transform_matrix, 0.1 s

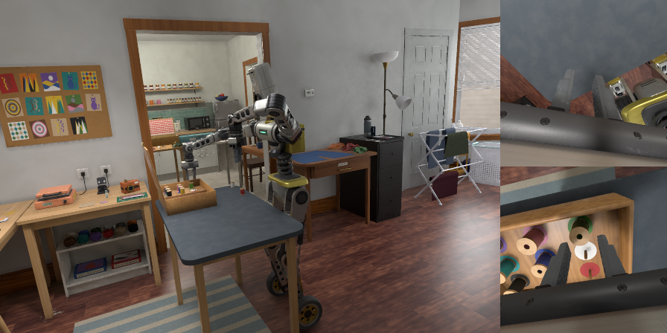R 482 -438 923, 0 0 -100, -100 -8 0, 38. L 326 145 1121, 0 0 -100, -68 -73 0, 26. Base. Camera 817 1611 1416, -35 -91 -21, -93 37 -7
right matrix: 0.077 -0.997 -0.002 0.482 -0.997 -0.077 -0.001 -0.438 0.001 0.002 -1.000 0.923; gripper: 0.038
left matrix: 0.735 -0.678 0.003 0.326 -0.678 -0.735 -0.004 0.145 0.005 0.001 -1.000 1.121; gripper: 0.026
base: 0.000 0.000 0.000

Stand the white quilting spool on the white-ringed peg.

right matrix: 0.076 -0.997 -0.003 0.479 -0.997 -0.076 -0.001 -0.438 0.000 0.003 -1.000 0.925
